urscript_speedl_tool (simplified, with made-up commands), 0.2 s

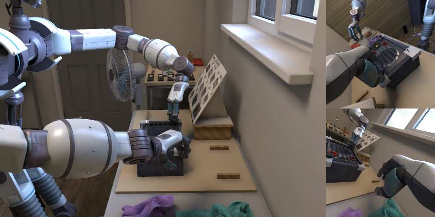R 36 552 925, 32 88 34, 60 -47 65, 36, tips 21 29 153, 34 86 155, 9 86 154. L 42 582 1358, 1 100 -3, 24 3 97, 13, tips 22 -41 152, 33 -75 154, 8 -75 154. Base. Camera 1588, -1 37 93, 100 3 0

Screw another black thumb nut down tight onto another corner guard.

right: speedl(in_tool([0.000, 0.000, 0.000, 0.00, 0.00, 0.00]), a=5)
right: rq_move(177)
right: set_thumb([0.000, 0.000, 0.000])
right: set_index([0.000, 0.000, 0.000])
right: set_middle([0.000, 0.000, 0.000])
left: speedl(in_tool([-0.005, -0.001, -0.002, 0.01, 0.07, 2.03]), a=5)
left: rq_move(255)
left: set_thumb([0.000, 0.000, 0.000])
left: set_index([0.000, 0.000, 0.000])
left: set_middle([0.000, 0.000, 0.000])
set_base([0.000, 0.000, 0.00])
